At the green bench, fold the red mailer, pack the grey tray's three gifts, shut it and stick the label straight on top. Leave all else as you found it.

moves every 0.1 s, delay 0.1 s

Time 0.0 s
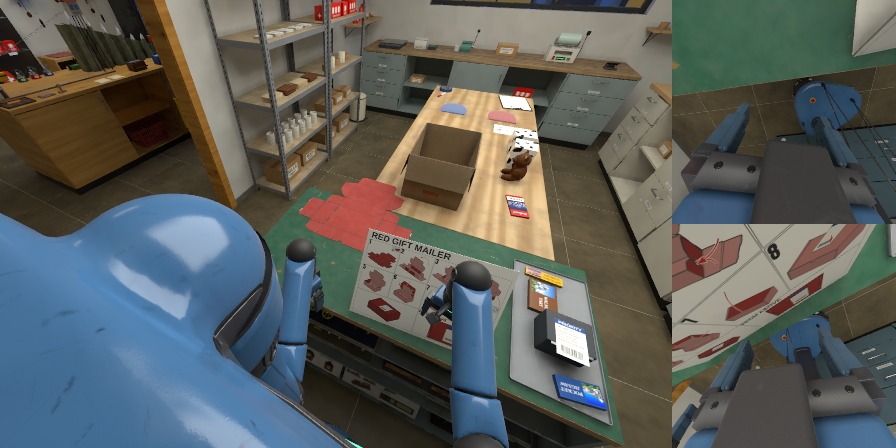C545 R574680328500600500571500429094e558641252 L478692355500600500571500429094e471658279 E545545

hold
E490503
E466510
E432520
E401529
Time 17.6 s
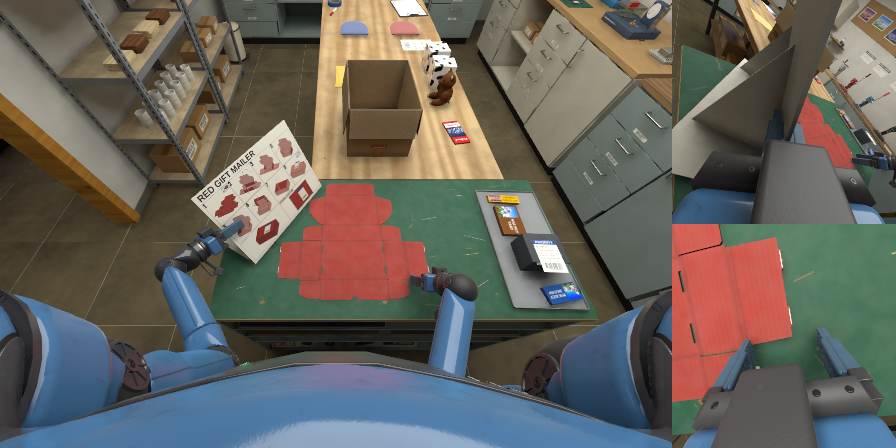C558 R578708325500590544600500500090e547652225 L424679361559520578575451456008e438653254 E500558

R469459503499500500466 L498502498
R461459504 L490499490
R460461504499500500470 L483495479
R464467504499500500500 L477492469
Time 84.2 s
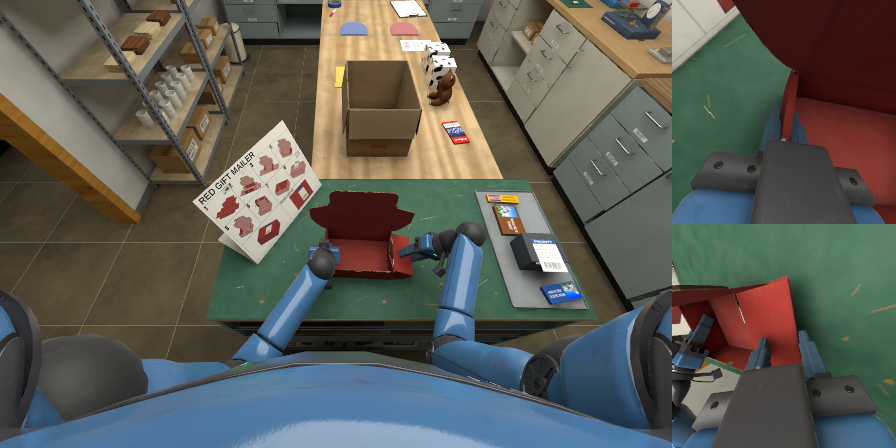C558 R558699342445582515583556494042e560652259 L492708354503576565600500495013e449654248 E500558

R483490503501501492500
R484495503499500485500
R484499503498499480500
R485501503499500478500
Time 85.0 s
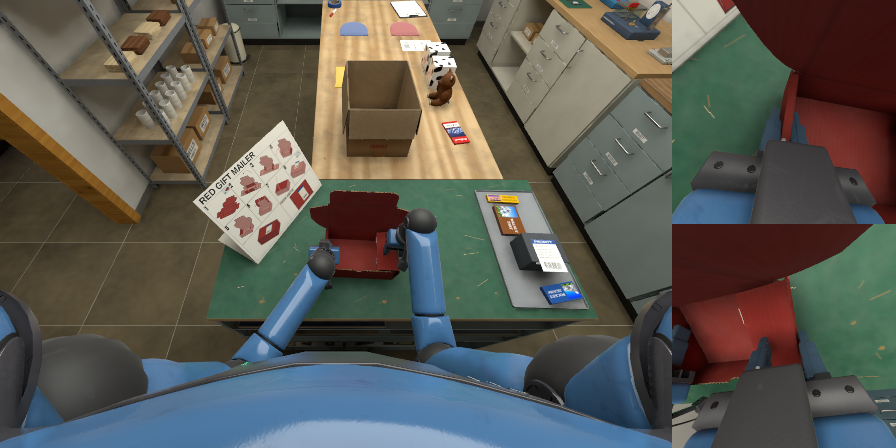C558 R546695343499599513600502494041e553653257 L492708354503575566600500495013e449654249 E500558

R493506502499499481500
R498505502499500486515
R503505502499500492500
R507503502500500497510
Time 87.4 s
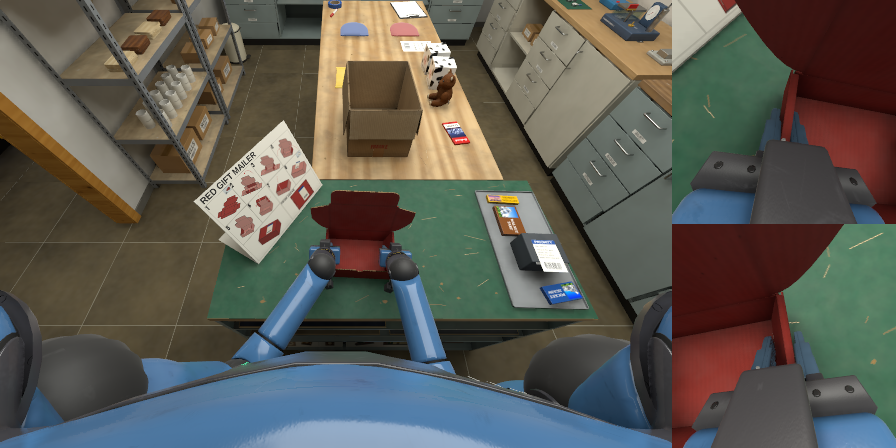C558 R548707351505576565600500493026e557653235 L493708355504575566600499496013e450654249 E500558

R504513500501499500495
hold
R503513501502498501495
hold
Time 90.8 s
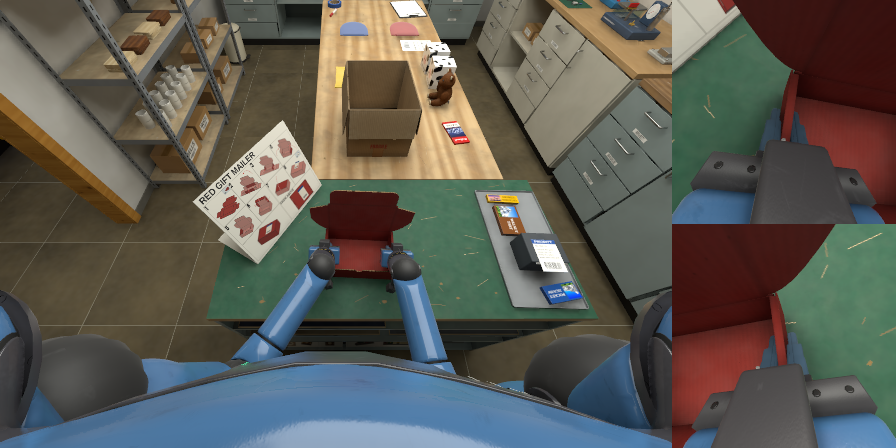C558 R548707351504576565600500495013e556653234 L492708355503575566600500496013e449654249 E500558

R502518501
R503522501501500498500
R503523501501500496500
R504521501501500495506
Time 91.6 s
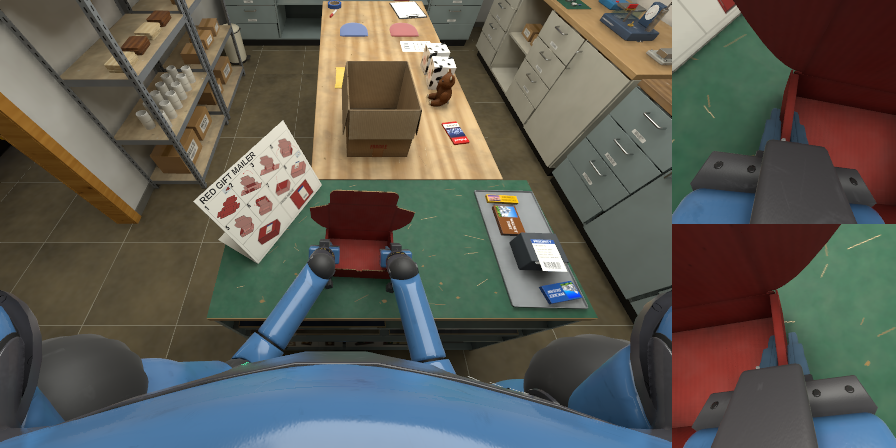C558 R549708352506576564600496496014e556653237 L492708355503575566600500496013e450654250 E500558

R502517502503501499490 L500507502
R501513502503501501500 L501505502502500500500
R500509502503501502500 L502503502502501500500
R499505503504501502500 L502500503
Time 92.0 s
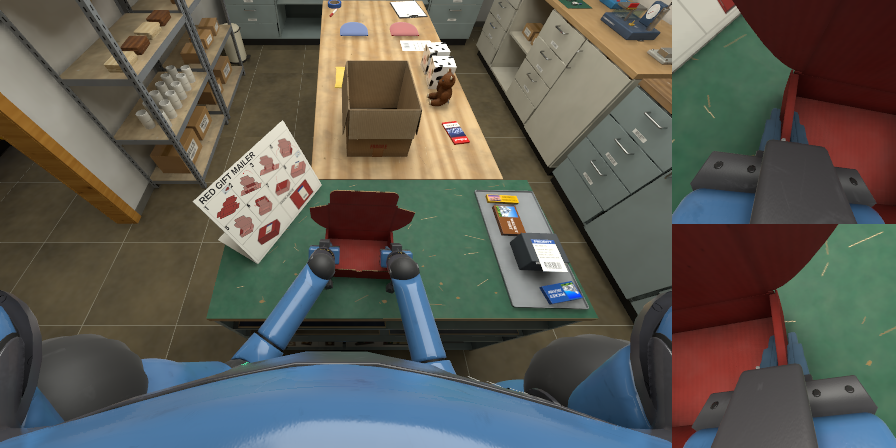C558 R548708351505577564600498495013e556653235 L492707354503575566600500495013e449654249 E500558

R498501505504501502500 L502496507502502499500
R497497509503502501500 L500492512502503499500
R494494513502503500500 L498491518501504499500
R493493516501504499500 L497491524500505499500
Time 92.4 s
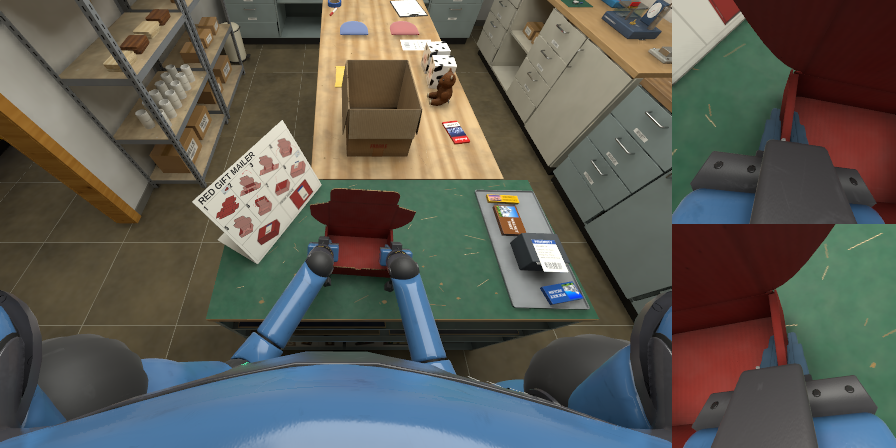C558 R547706353505575566600500491013e555653235 L491705358506574567600500492013e449654249 E500558

R492494519501505499500 L496493528500506499500
R492496519501505499500 L496495528500506499500
R493498515500505500500 L497497523499504499500
R495499511500503500500 L499497516499503499500
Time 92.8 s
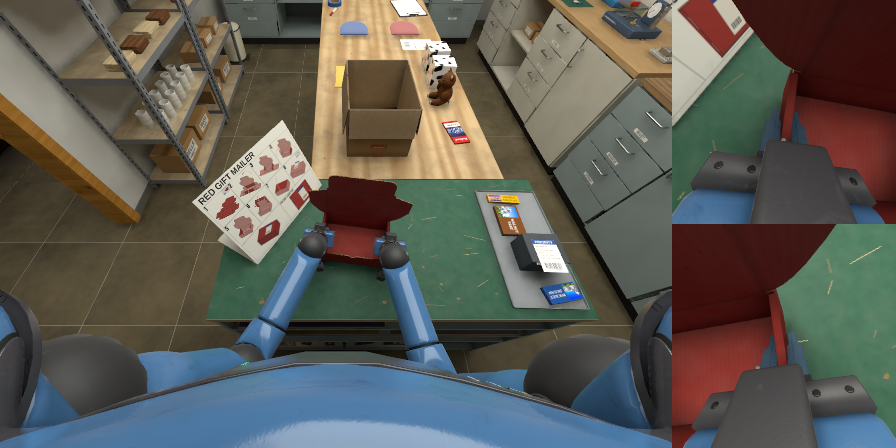C558 R544705360510575565599500484013e554654243 L489703370511574566599500484013e452653257 E500558

R497499506 L500498508
R498499502500501499500 L501499502
hold
hold
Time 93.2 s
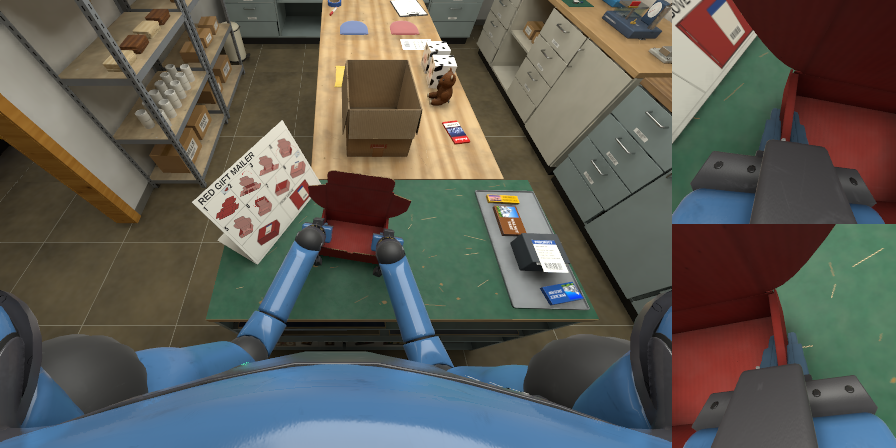C558 R544704362511575565598500483013e554654245 L489703372512574566598500483013e452652259 E500558

hold
L502499500 B499497501
B499491503
R500500500 B499484505
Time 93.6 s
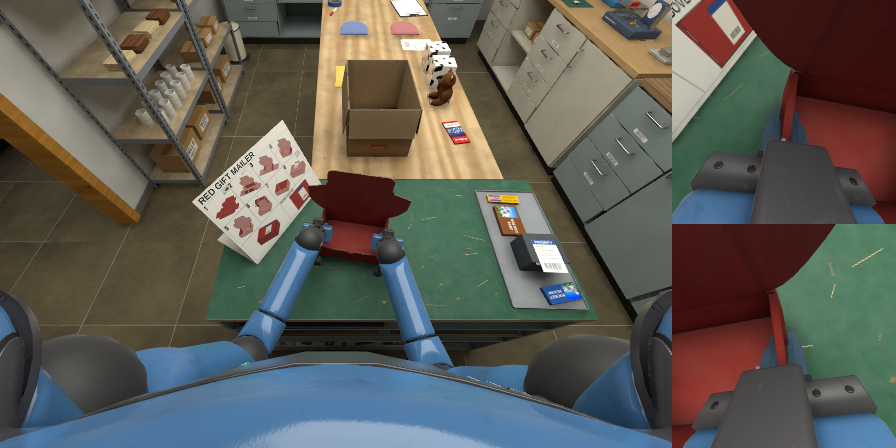C558 R544704361512575565598500483013e555654245 L489703372512574566598500483013e454652259 E500558

B498477506
B497471507
B496465508
B496460510
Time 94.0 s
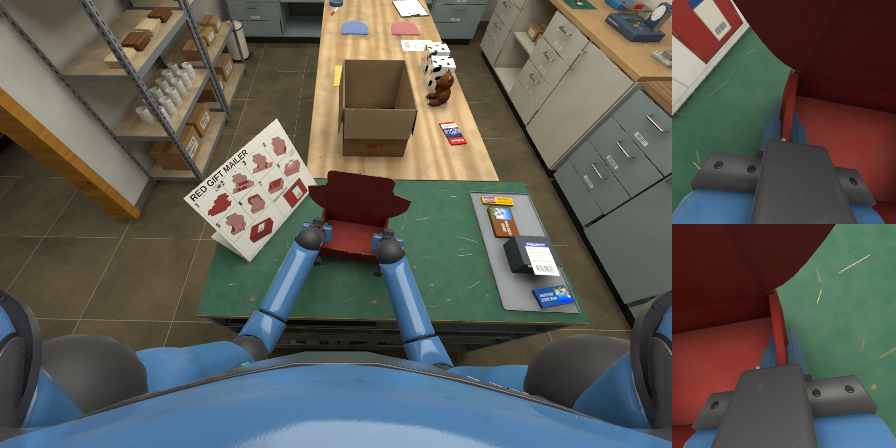C558 R544704361511575565598500482013e554654245 L489703372512574566598500483013e453652259 E500558

B496456511
B495453512
B495450513
B495447514
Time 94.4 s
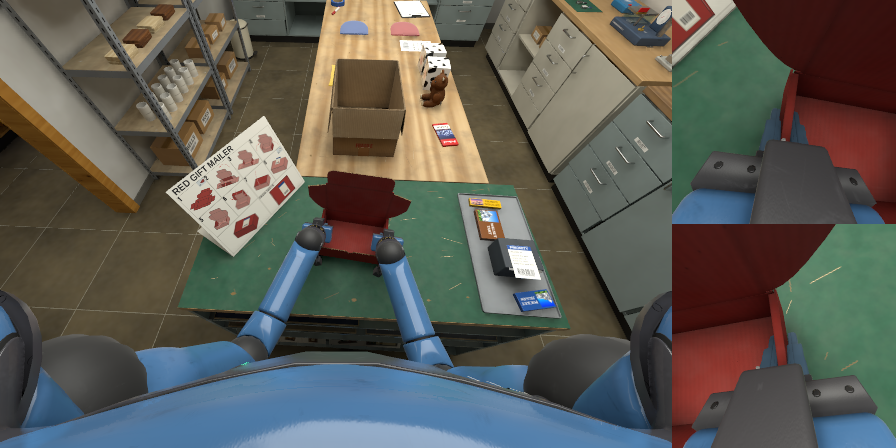C558 R544704361511575565598500482013e554654245 L489703372512574566598500483013e453652259 E500558

B495446514
B495445513
B495445513
B495446514
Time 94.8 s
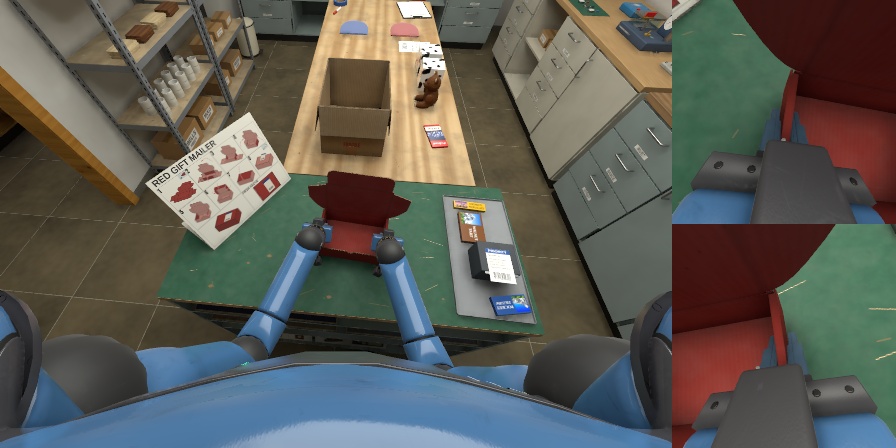C558 R544704362511575565598500482013e554654245 L488703372511574566598500483013e452652259 E500558

B495448514
B495451512
B495455511
B496459511
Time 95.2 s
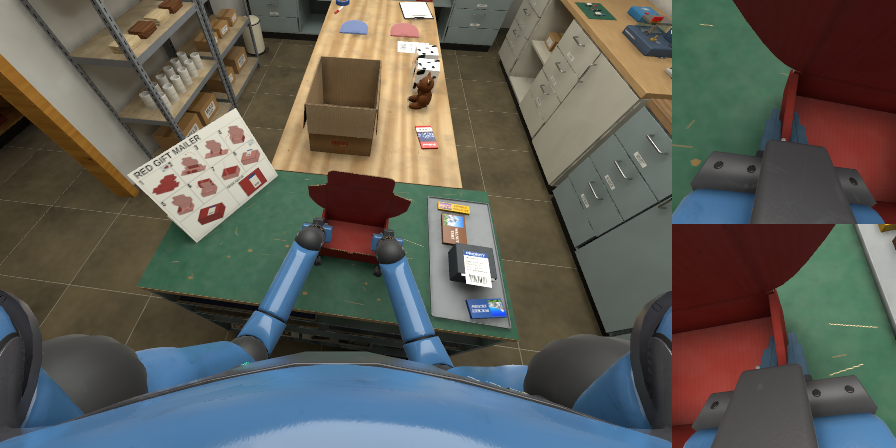C558 R543704362511575565598501482013e553654245 L488703372511574566598500483013e452652259 E500558

B497463510
B497468508
B497475506
B498481505
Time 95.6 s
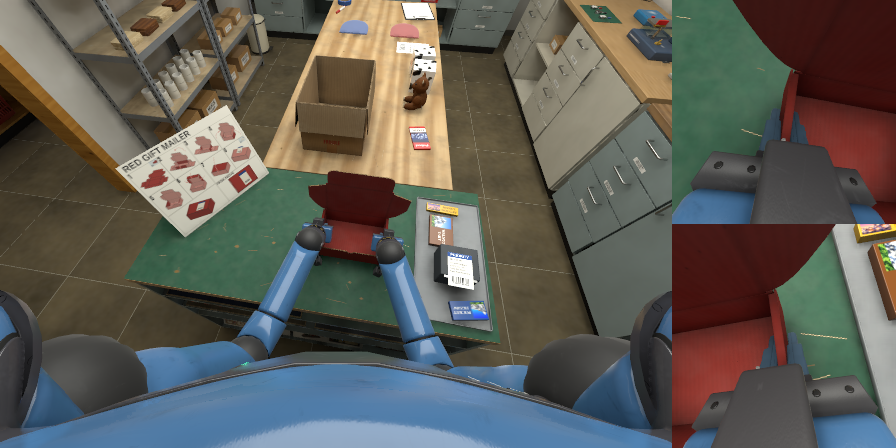C558 R543704361511575565598501482013e553654245 L488703372511574566598500483013e451652259 E500558

B499487503
hold
hold
hold
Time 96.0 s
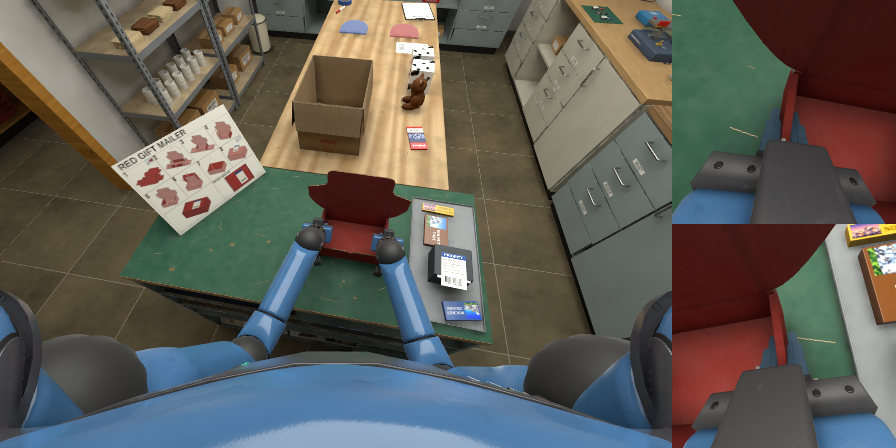C558 R543704362511575565598501482013e553654245 L488703372511574566598500483013e452652259 E500558

hold
hold
hold
hold
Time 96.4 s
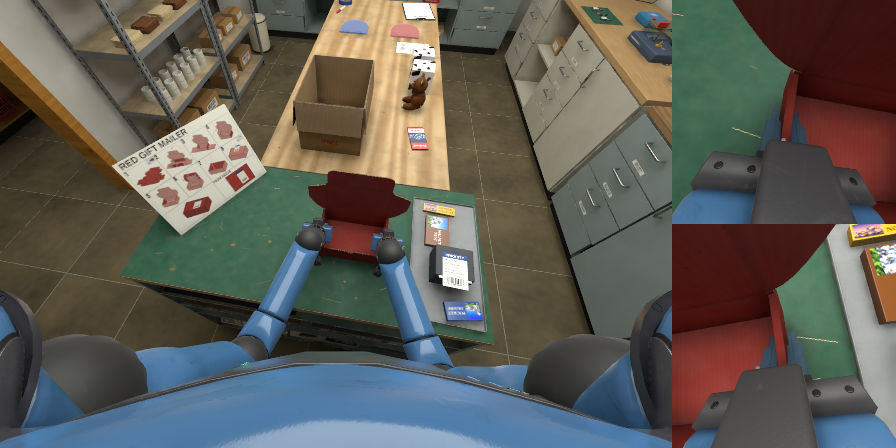C558 R544704361511575565598500482013e554654245 L489703372512574566598500483013e453652259 E500558

hold
hold
R497496507501500499500 L500498506499501499500
R495494515 L499498512
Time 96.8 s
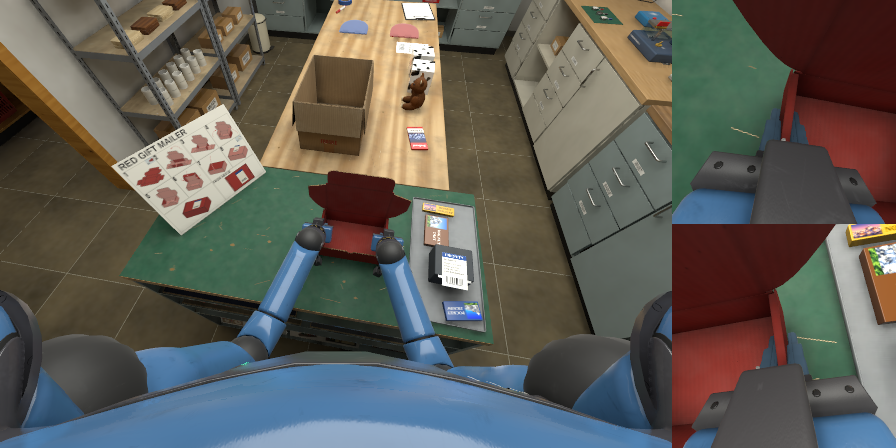C558 R544704363512575565598500482013e554654246 L489703373512574566598500482013e453652260 E500558

R493498522501500499500 L498502519
R492504526 L497507523
R491506528 L495507525
R491505527 L495507524
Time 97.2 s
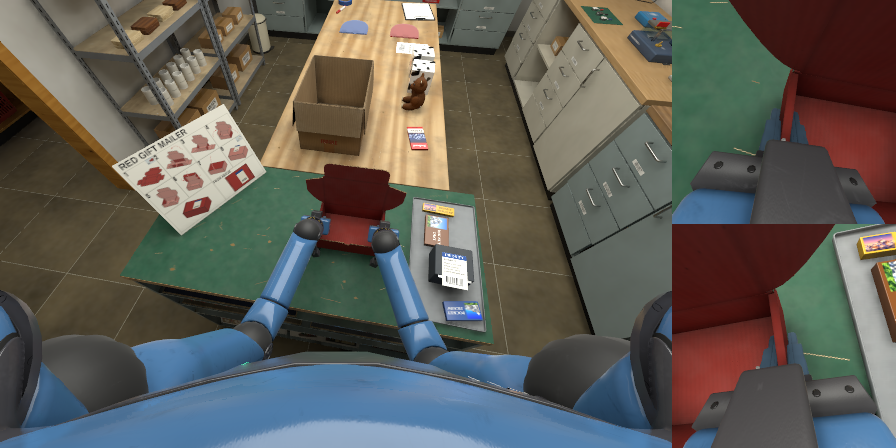C558 R541705372512575565598499483013e551653256 L486705383512574566598500482013e454650268 E500558

R493505521 L497507518
R494505513502500500517 L499507510499501499517
R496504506 L501505503
hold
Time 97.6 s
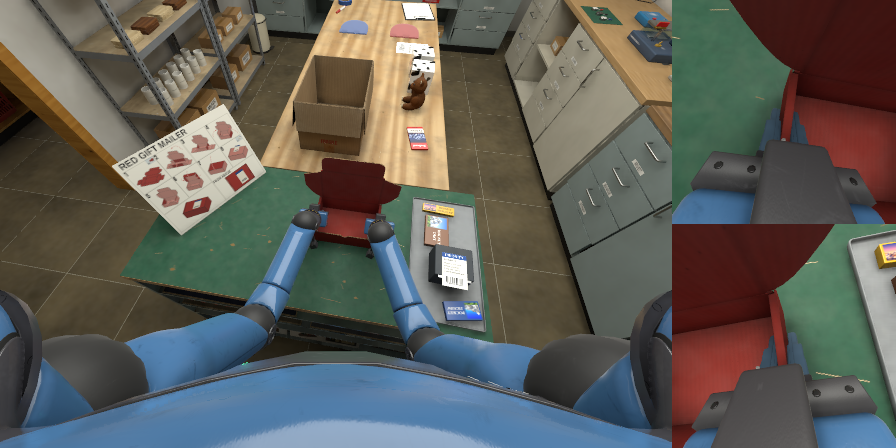C558 R539707379512575565599500483020e550652264 L484707389512574566598500482013e455648276 E500558

hold
R500504502501501499500 L500504501
hold
L500503501500500500500
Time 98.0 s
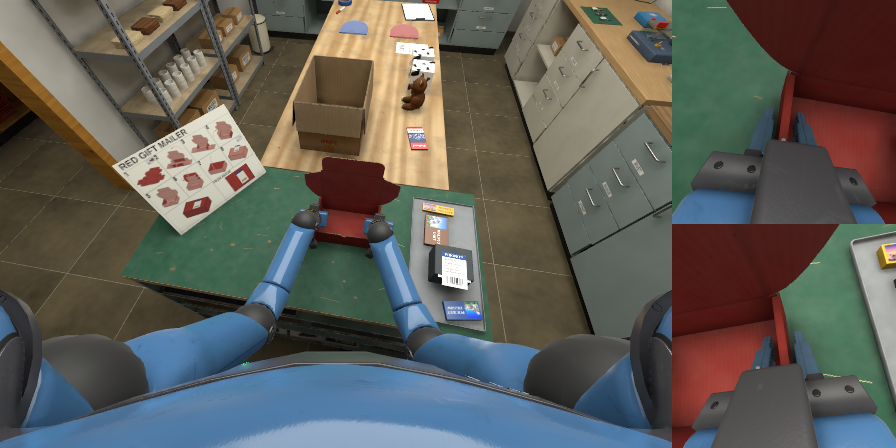C558 R539707379512574566599500483030e550652264 L485707389513575565598499482030e455648276 E500558

hold
hold
hold
R499488498498501500500 L499490499498500500500
R499472495496501500503 L498474496496500501500
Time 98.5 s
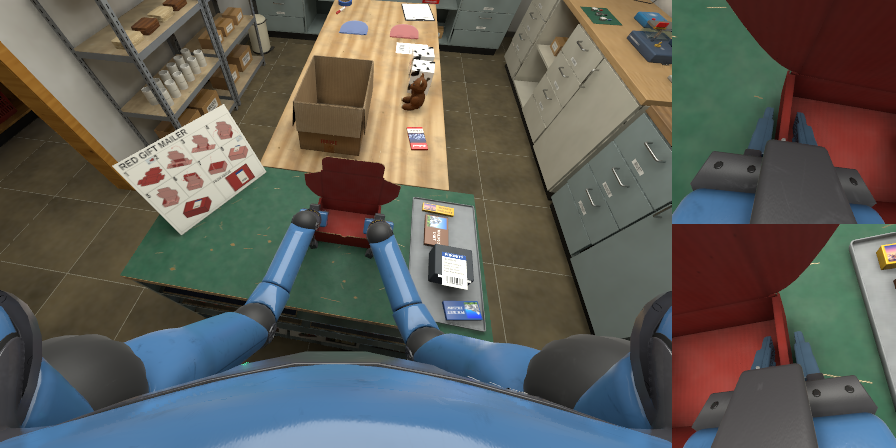C558 R539705378512576564598500483030e550652263 L485705388513576564598499482030e455648275 E500558

R502458493494500501500 L497459493495500501500
R506454490492500501522 L496452491494503501503
R519465491491501501500 L491450495497514500500
R531480494490501502536 L485451502501525498506
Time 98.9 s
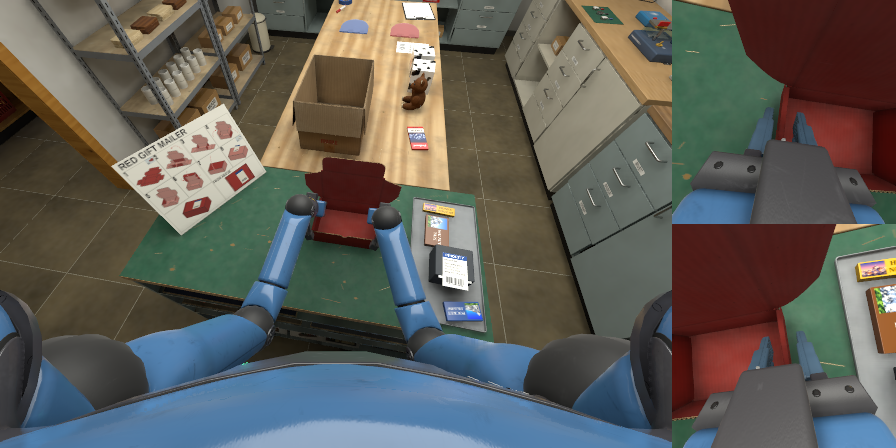C558 R543688375511582556598499482050e550651264 L482686386518580558596499473033e454648275 E500558

R537489497490501502500 L481454506503531496500
R538492499490501502527 L480454508504534495503
R539496498490501502500 L479453507505535495500
R541500497489501502508 L479453505505534496503
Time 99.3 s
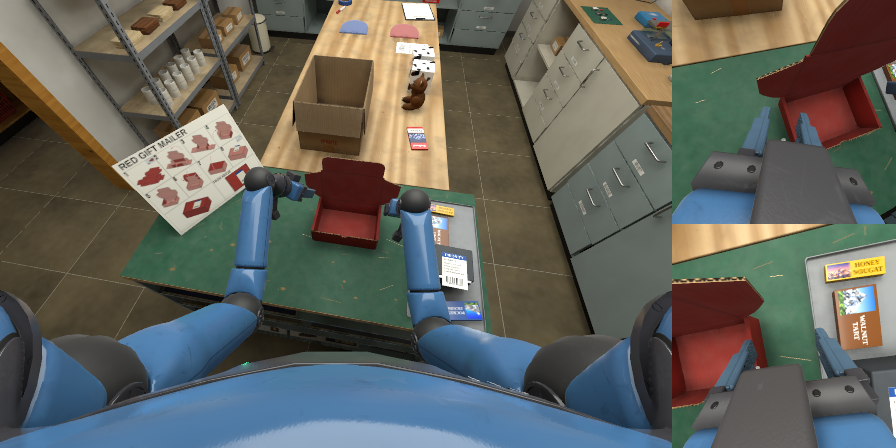C558 R560685373508590543598500481091e554650270 L474665388549574546572496430039e446644284 E500558

R544507495489502502500 L482458503505530496500
R545513495489502502500 L486467502504524497500
R547522495488501502500 L492482500502513498500
R548527495488501502500 L497493500500504499500
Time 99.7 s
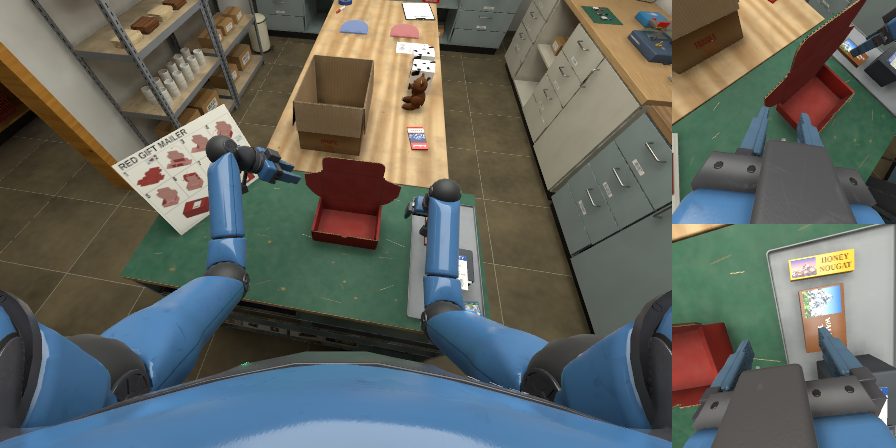C558 R580691371506596526598500479094e561646278 L468652389565570530544498410042e440637296 E500558

R542525496490501502500
R533519497492501501500
R518510498495501500500
hold
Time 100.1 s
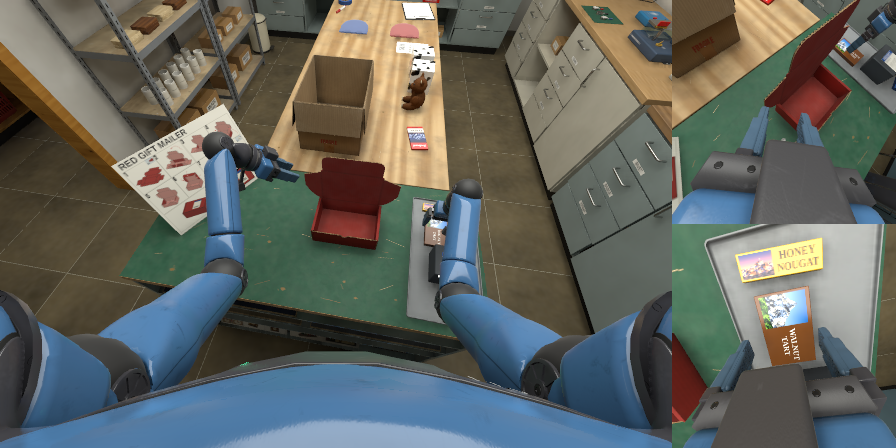C558 R594700370503599514598500478094e567642285 L467651389565570530543498410042e439636296 E500558

R499499499
R499500499
hold
hold
